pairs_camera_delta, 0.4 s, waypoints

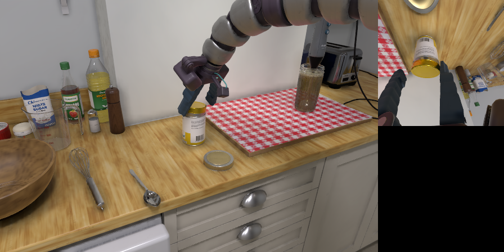R -16 -51 892, -38 61 69, -74 25 -63, 105. Camera 493, -1 -89 -46

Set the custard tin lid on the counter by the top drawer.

position x=+1 y=-1 z=+1 rotation rx=+0.2 ry=+0.1 rz=+0.1 grip=-39
